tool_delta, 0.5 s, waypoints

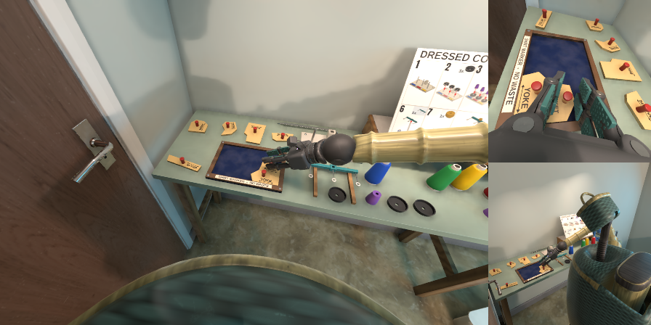R 97 511 476, -70 59 39, 49 0 87, 29. Camera 1359, 0 74 67, 100 0 0

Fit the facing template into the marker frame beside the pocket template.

R525502485499499502540
